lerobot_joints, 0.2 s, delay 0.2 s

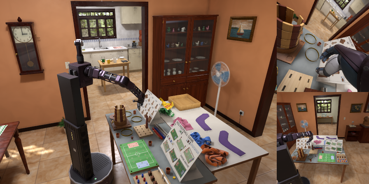R joints 68 72 -119 67 -15 37 76, 401 -429 232, -2 1 -100, 68 74 -1, 27, tips 13 19 104, 20 59 105, 5 60 105, -9 34 56, -18 33 50. Torso joints 926. Base. Camera -905 -1555 1127, 70 61 -38, 65 -76 -2
{"j1.pos": 68.5, "j2.pos": 72.1, "j3.pos": -119.2, "j4.pos": 67.0, "j5.pos": -15.0, "j6.pos": 37.2, "j7.pos": 76.0, "grip.pos": 34, "thumb_x.pos": 12.8, "thumb_y.pos": 19.4, "thumb_z.pos": 104.3, "index_x.pos": 19.7, "index_y.pos": 59.3, "index_z.pos": 105.1, "middle_x.pos": 5.4, "middle_y.pos": 59.7, "middle_z.pos": 105.2, "ring_x.pos": -8.6, "ring_y.pos": 33.5, "ring_z.pos": 55.8, "little_x.pos": -18.1, "little_y.pos": 33.2, "little_z.pos": 50.3, "t1.pos": 925.5, "forward.pos": 0.0, "left.pos": 0.0, "turn_left.pos": 0.0}

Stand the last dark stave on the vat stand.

{"j1.pos": 65.0, "j2.pos": 76.1, "j3.pos": -118.0, "j4.pos": 72.0, "j5.pos": -3.2, "j6.pos": 12.4, "j7.pos": 91.4, "grip.pos": 34, "thumb_x.pos": 13.4, "thumb_y.pos": 19.5, "thumb_z.pos": 104.9, "index_x.pos": 19.2, "index_y.pos": 58.9, "index_z.pos": 105.6, "middle_x.pos": 5.4, "middle_y.pos": 59.8, "middle_z.pos": 105.1, "ring_x.pos": -8.6, "ring_y.pos": 33.6, "ring_z.pos": 55.8, "little_x.pos": -17.8, "little_y.pos": 32.8, "little_z.pos": 50.9, "t1.pos": 925.5, "forward.pos": 0.1, "left.pos": -0.1, "turn_left.pos": 0.0}
